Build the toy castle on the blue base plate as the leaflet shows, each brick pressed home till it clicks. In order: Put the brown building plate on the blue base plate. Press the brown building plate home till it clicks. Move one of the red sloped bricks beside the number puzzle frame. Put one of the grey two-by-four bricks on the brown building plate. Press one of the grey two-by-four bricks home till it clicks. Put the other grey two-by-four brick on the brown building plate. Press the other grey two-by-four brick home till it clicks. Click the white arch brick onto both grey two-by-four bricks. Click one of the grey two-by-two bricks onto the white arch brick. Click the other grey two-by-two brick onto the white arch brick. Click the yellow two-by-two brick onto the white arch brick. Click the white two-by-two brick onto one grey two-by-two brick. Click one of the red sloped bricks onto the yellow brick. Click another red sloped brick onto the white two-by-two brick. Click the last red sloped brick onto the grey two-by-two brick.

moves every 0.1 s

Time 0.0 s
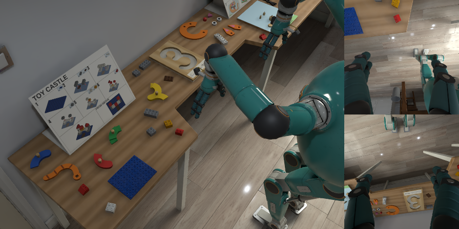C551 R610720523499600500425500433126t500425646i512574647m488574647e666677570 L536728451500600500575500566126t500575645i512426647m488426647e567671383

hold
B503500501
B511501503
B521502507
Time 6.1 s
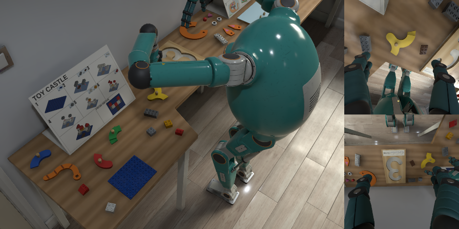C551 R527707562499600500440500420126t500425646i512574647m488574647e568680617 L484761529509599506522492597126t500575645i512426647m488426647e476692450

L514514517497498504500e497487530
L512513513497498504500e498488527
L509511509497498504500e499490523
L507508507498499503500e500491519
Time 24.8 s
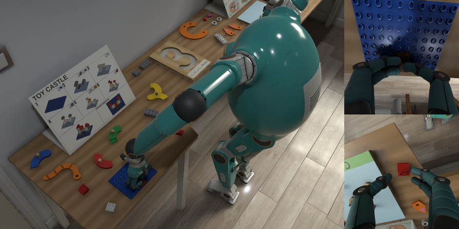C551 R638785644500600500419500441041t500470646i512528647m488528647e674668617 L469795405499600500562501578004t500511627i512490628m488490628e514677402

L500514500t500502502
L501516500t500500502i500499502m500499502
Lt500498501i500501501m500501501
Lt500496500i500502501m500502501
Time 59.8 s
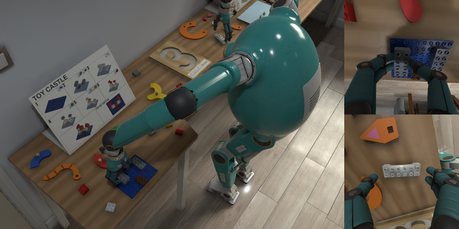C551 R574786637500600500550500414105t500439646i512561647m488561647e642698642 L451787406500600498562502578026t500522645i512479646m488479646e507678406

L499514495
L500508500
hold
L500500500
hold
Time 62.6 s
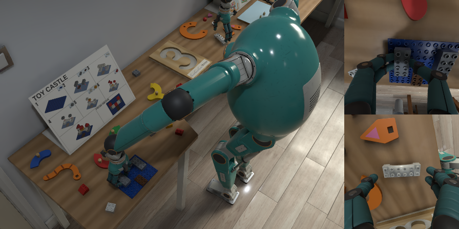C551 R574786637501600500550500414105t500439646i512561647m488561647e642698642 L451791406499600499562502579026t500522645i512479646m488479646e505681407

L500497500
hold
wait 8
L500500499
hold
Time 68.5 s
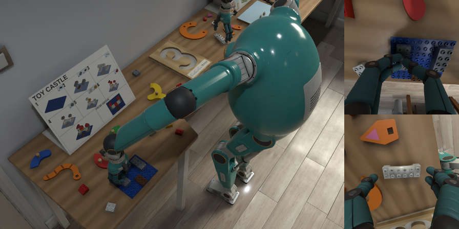C551 R574786637500600500550500414105t500439646i512561647m488561647e642698642 L451788405499600500561500579000t500508643i512493645m488494645e506680407

hold
Lt500496498i500500501m500500501
Lt500497499
Li500498503m500498503
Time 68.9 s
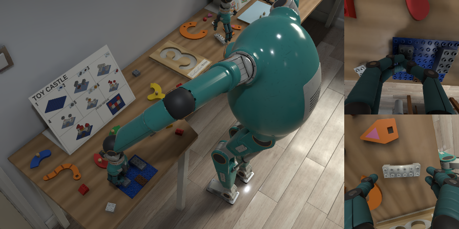C551 R574786637500600500550500414105t500439646i512561647m488561647e642698642 L451788404498600500561501579000t500506643i512498642m488498641e506680407

L503513504t500498499
R498504498 L503506504
R498509498 L503498504
R498513499 L503489504500502499500
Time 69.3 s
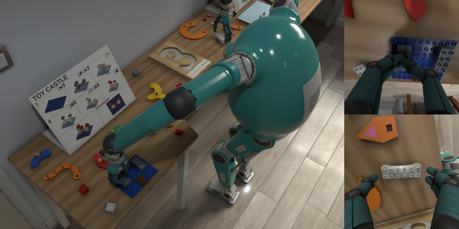C551 R573788636501600500550500414105t500439646i512561647m488561647e641699642 L451787405500600500562500578000t500506643i512496644m488496644e507679407

R499515500 L502480506500503500500t500510503i500489503m500489503
R501514500 L506474519500506500500t500518503i500481503m500481503
R501510500t500504500i500496500m500497500 L511475534500510500500t500523503i500479502m500479502e516488494
Rm500496500 L514483545500512500500i500484501m500483501e512492495
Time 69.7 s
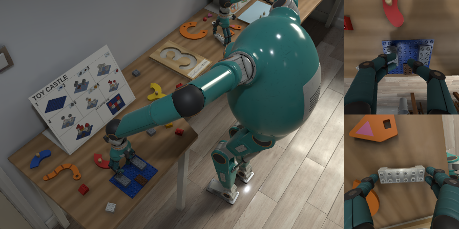C551 R573793637500600500550500414102t500440646i512559647m488559647e640702643 L455777416499600500570501571029t500524646i512478647m488478647e512674405

Rt500504500i500496500 L515492550501513500500t500509500i500491500m500490500
Ri500495500m500496500 L516498552501514499500
Rt500502500m500496500 L516500551500514499500
Rt500502500i500495500m500496500 L516500552500515500500
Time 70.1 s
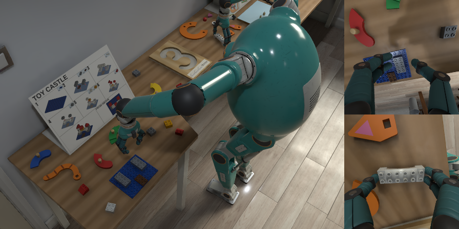C551 R573793637500600500550500414094t500443646i512554647m488555647e640702643 L461776438500600500584501555041t500530646i512472647m488471647e512673405

Rt500503500i500495500m500496500 L516500551500516500500
Rt500498500i500501500m500496500 L516500551500517499500
Rt500502500i500498500m500498500 L516500552501517499500
Rt500511501i500492501m500494501 L516500552501517500500
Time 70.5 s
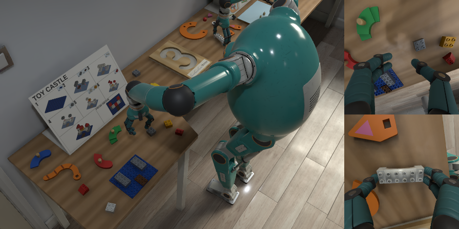C551 R573793637500600500550500414093t500443646i512553647m488553647e640702643 L468776460500600500595500532041t500530646i512472647m488471647e506677408

Rt500519500i500486500m500489500 L515500552500517500500
Rt500520500i500485500m500486500 L511500552500517500500
Rt500520500i500484500m500485500 L507501553500517500500
Rm500485500 L503500554500518500500e469521530
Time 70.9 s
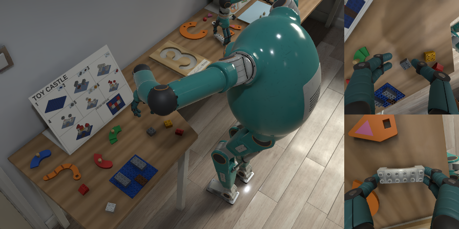C551 R573793637500600500550500414090t500445646i512552647m488552647e640702643 L472776483500600500600500508041t500530646i512472647m488471647e494686416

Ri500484500 L500500553500518500500
L496500554500518500500
L492501552500517500500
L489500552501517500500
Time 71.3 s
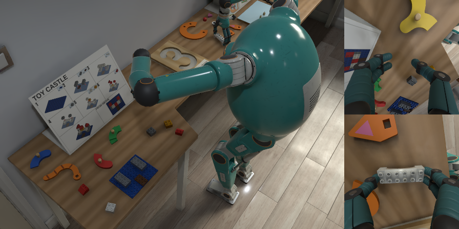C551 R573793637500600500550500414090t500445646i512552647m488552647e640702643 L470776506500600500598500481041t500530646i512472647m488471647e481695433

L487500552501517500500
L487500552500517500500
L487500552500516501500
L486500553500515501500e491509551
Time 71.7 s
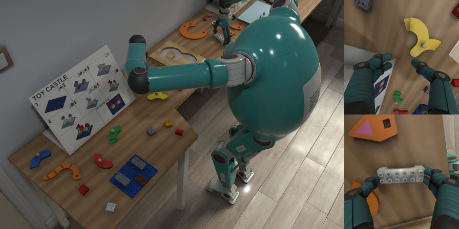C551 R573793637500600500550500414090t500445646i512552647m488552647e640702643 L465776526500600500592500460041t500530646i512472647m488471647e474702453

L486500552500515501500e495507551
L486500552500515501500e499508552
L486502551501514501500e503508551
L487505551501513501500
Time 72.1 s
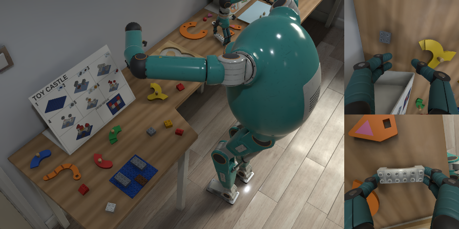C551 R573793637500600500550500414090t500445646i512552647m488552647e640702643 L459776548500600500581500441041t500530646i512472647m488471647e474705476

L488508546500512501500
L490514536500510501500
L493519523501507501500
L496519511
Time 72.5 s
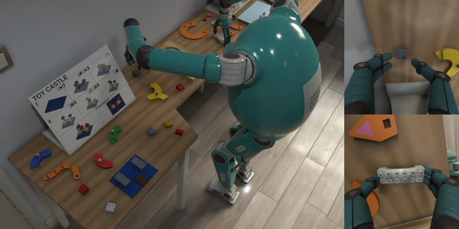C551 R573793637500600500550500414090t500445646i512552647m488552647e640702642 L455783564500600500571500429041t500530646i512472647m488471647e478710494

L499515503
L500508500500500500500
hold
L500500500
hold
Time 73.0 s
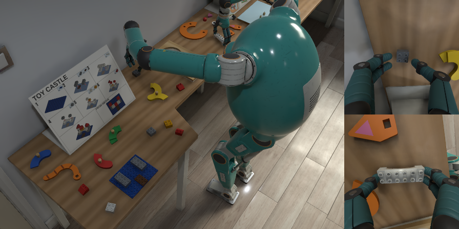C551 R573793637500600500550500414090t500445646i512552647m488552647e640702643 L455786565500600500571500429041t500530646i512472647m488471647e479712496

hold
R500493500 L500505500
R500482500 L501511499
R500467500 L501516499
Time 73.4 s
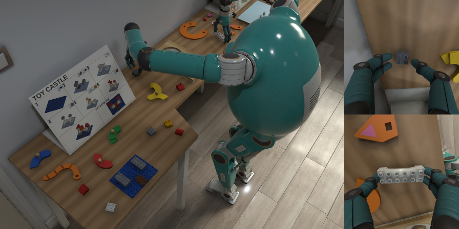C551 R573788636501600500550500414090t500445646i512552647m488552647e641700642 L455789564500600500571500429041t500530646i512472647m488471647e479714496

R501456501 L500517500
R506450504 L500515500
R512451507 L501510500t500495500i500505500m500505500
R523462512 L500505500i500506500
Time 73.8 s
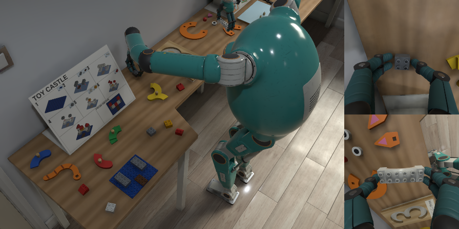C551 R577767639500600501550501414090t500445646i512552647m488552647e648690640 L455794564500600500571500429037t500528646i512474647m488473647e480717497

R532477516 Lt500495500i500506500m500506500
R532492517 Lt500495500i500506500m500506500
R527501515 Lt500495500i500506500m500506500
R518506510 Lt500499500i500501500m500506500
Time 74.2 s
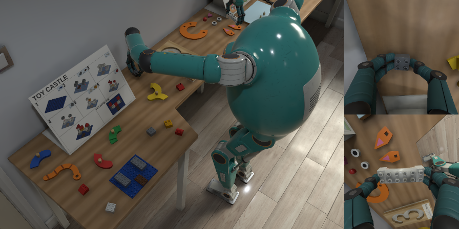C551 R590764645500600500550500414090t500445646i512552647m488552647e659683634 L455794564500600500571500429029t500524646i512479648m488478647e480717497

R510507505 Lt500493498i500505498m500505498
R504505502 Lt500486495i500510496m500509496
R501502501500500500500 Lt500481493i500514495m500512495
hold
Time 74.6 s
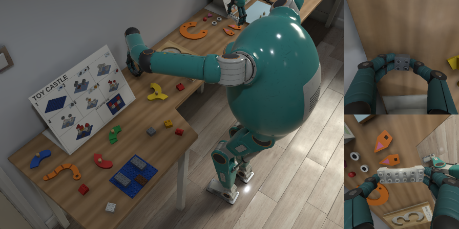C551 R591766646500600500551500414090t500445646i512552647m488552647e660682633 L455794564500600500571500429026t500523645i512480647m488479646e480717497

Lt500482493i500514495m500513496
hold
hold
R495500493500502500500 L500492500
R489500485500505500500 L500483499500499500500
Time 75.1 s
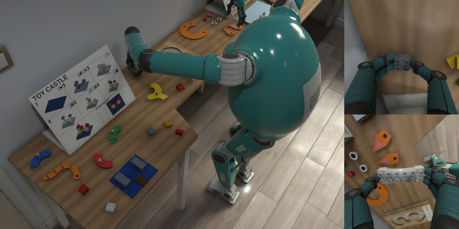C551 R590766644500600500549500413090t500445646i512552647m488552647e660683633 L455792564500600500571500430026t500523645i512480647m488479646e480717496

R482500473500509500500 L501469498500492500500
R475500464500512500500 L503460495500483500500
R471500459500515500500 L507457487500476500500
R471501457500517500500e468514514 L511461479500472500500
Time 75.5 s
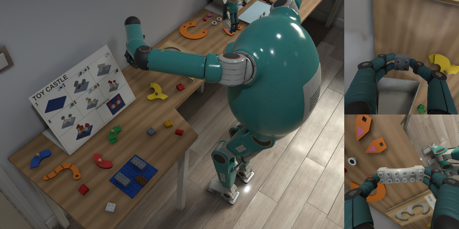C551 R579766629500600500531500405090t500445646i512552647m488552647e652688638 L457776560499600500587501451026t500523645i512480647m488479646e477708490

R472500458500518500500e463513512 L515470472500471499500
R472500459500518500500 L518479467500470499500
R473501460499518500500 L519490463500470499500
R473501461499519500500 L520495463500470499500
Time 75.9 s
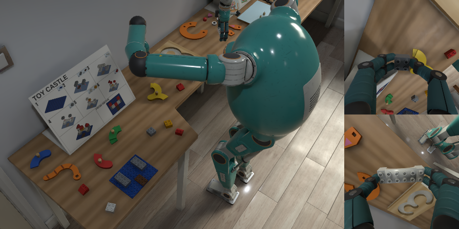C551 R569767613500600500508500400090t500445646i512552647m488552647e636694643 L464768548499600501599501488026t500522645i512480647m488479646e474701474

R474500462500519500500 L520498463500470499500
R474500463500518500500 L520500463499470499500
R474500463500518500500e450511497 L520500462500471499500
R474500462500519500500 L521501461500471499500
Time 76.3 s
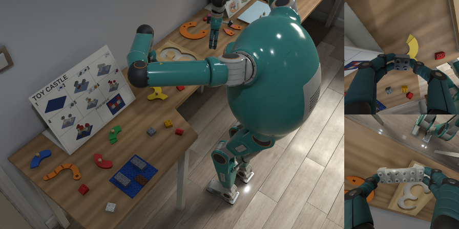C551 R556767595500600500477500403090t500445646i512552647m488552647e615700643 L473767530499600501593501536026t500522645i512480647m488479646e474699458

R474501461500518500500 L521502461500472499500e507490464
R473500461500518500500 L520501462500473499500
R473501460500518500500 L518503467500478499500
R472501459500518500500 L515505473499483499500
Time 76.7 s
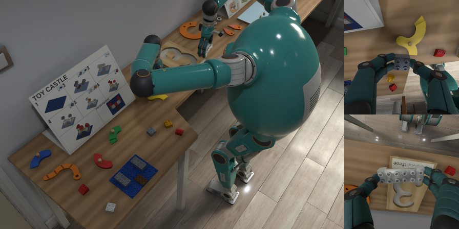C551 R544767577500600500452500412090t500445646i512552647m488552647e593705637 L482768515499600501574500567026t500522645i512480647m488479646e478695443

R472502459500517500500 L509506482499489499500
R473502461500516500500 L505506490500494499500
R477503466500513500500 L502504496500497499500
R482505474500509501500e474502479
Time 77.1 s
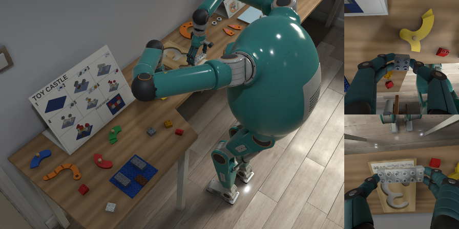C551 R533768562501600500434501425090t500445646i512552647m488552647e574709626 L484770511500600500568500573026t500522645i512480647m488479646e479695438

R488506483500506501500
R493506490500504500500
hold
hold
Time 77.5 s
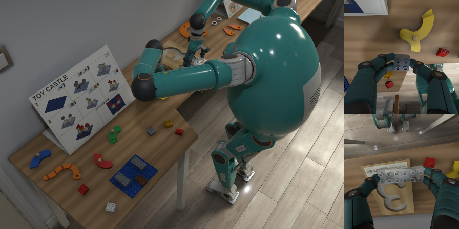C551 R531770558501600500431501428090t500445646i512552647m488552647e569710621 L484770511500600500568500573026t500522645i512480647m488479646e479695438

hold
B499501500
B497504500
R500500499 B493509501
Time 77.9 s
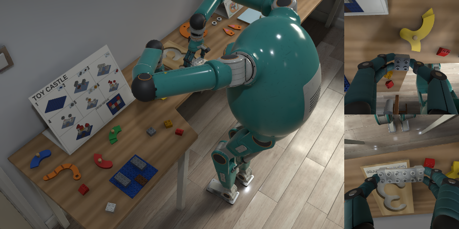C551 R531770557500600500431500428090t500445646i512552647m488552647e569710621 L484770510500600500568500573026t500522645i512480647m488479646e479695437

B489514502
B486519502
B483523502
L500500499 B481526503
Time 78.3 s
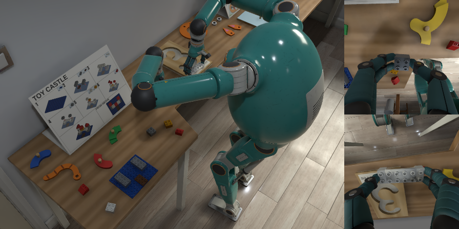C551 R531770547500600500431500427090t500445646i512552647m488552647e569710611 L484770500500600500568500574026t500522645i512480647m488479646e480695427

B478530503
B476533503
B475534504
R500500500 B473536504
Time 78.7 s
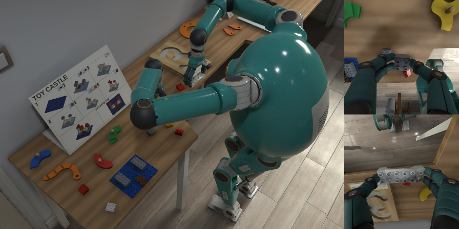C551 R530770527500600500432500427090t500445646i512552647m488552647e568710594 L484770479500600500567500574026t500522645i512480647m488479646e480695409

B472537504
B472538504
B472537504
B473536504
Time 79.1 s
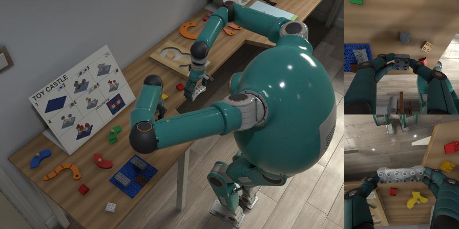C551 R530770506501600500433501426090t500445646i512552647m488552647e567710573 L484770457500600500566500575026t500522645i512480647m488479646e482695387

B475535504
B476533503
B478530503
B480527503
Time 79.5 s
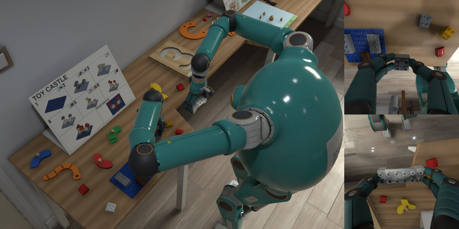C551 R530770488500600500434501425090t500445646i512552647m488552647e566710555 L484770439500600500565500576026t500522645i512480647m488479646e483695368

B482523503
B485519502
B489515501
B493510501
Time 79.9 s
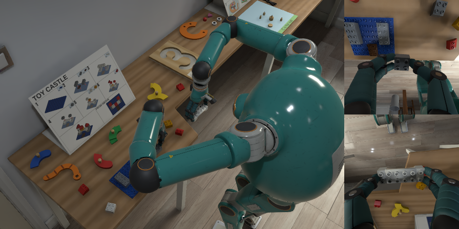C551 R530770477500600500434501425090t500445646i512552647m488552647e566710544 L485770428500600500565500576026t500522645i512480647m488479646e484695356

B497505501
B499503500
B500505500
B501509501
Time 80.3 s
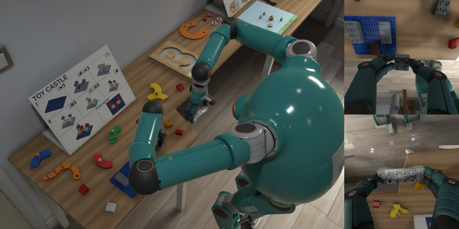C551 R529770476500600500434500425090t500445646i512552647m488552647e565710541 L484770427500600500565500576026t500522645i512480647m488479646e483695354

B502514502
B503520502
B503524503
B503527503
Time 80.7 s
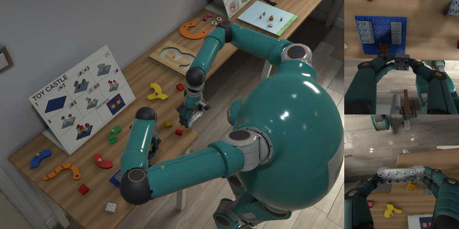C551 R523770469500600500435500424090t500445646i512552647m488552647e559710535 L478770419500600500564500577026t500522645i512480647m488479646e479695348

B503530504
B504533504
B504535504
B505537504
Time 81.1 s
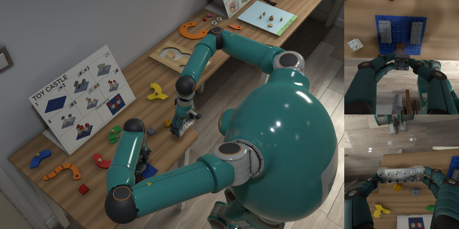C551 R513770457500600500436500423090t500445646i512552647m488552647e549710524 L469770406500600500563500578026t500522645i512480647m488479646e470695335

B505537504
B504537504
B504537504
B504535504
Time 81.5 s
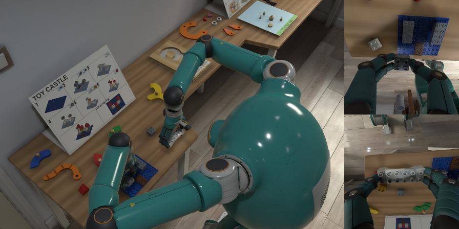C551 R502770443500600500437501423090t500445646i512552647m488552647e537710511 L459770392500600500562500578026t500522645i512480647m488479646e461695321

B504533504
B504530504
B503526503
B503523503
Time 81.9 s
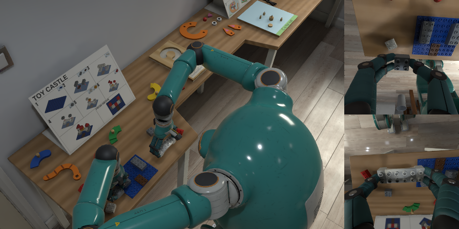C551 R493770433501600500437501422090t500445646i512552647m488552647e527710500 L451770381500600500561500579026t500522645i512480647m488479646e454695310

B502519502
B502514502
B501509501
B501504501
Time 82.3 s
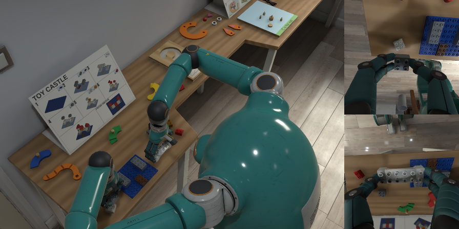C551 R490770428501600500438501422090t500445646i512552647m488552647e522710495 L447770376500600500561500579026t500522645i512480647m488479646e450695304

hold
hold
hold
hold
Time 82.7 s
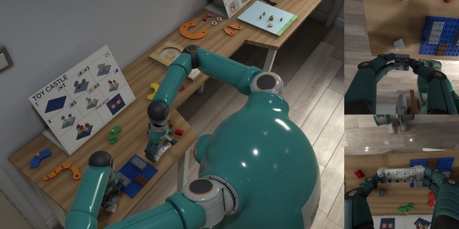C551 R490770428500600500438500422090t500445646i512552647m488552647e522710495 L447770377500600500561500579026t500522645i512480647m488479646e450695304

R495501497 L500494500
R488503494 L500487499
R477506489 L499477498
R469508485 L498470495
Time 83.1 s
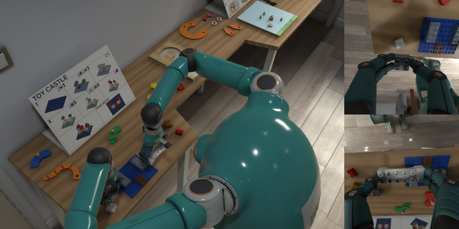C551 R483772425501600500438501422090t500445646i512552647m488552647e519711491 L447763376500600500561500579026t500522645i512480647m488479646e451692303

R463510482499500500500 L494471488
R461511481 L492479481
R463512482 L492490480
R467513484 L493500482
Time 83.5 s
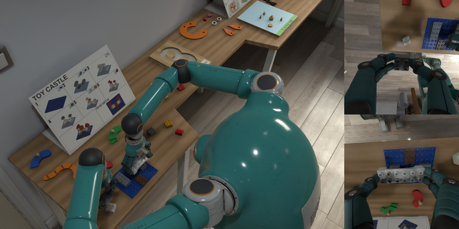C551 R467777417502600499438500422090t500445646i512552647m488552647e511713478 L444756369500600500561500579026t500522645i512480647m488479646e456687296

R476515488 L495506488
R485515493 L497507494
R493513497
R498509499
